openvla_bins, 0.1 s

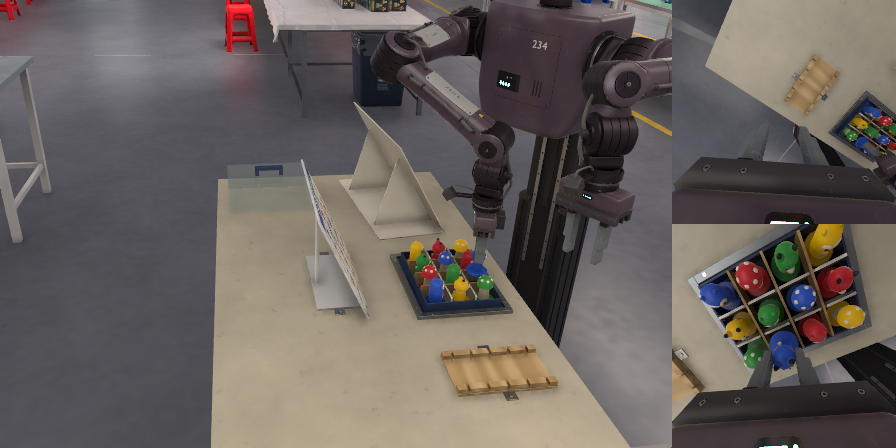R 337 71 1507, -3 89 46, 19 -45 87, 31. L 421 45 1091, -2 89 45, -61 -37 70, 43. Base. Camera 840, 3 -89 -46

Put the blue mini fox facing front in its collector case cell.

128 133 131 128 128 128 49 128 128 128 128 128 128 99 128 128 128
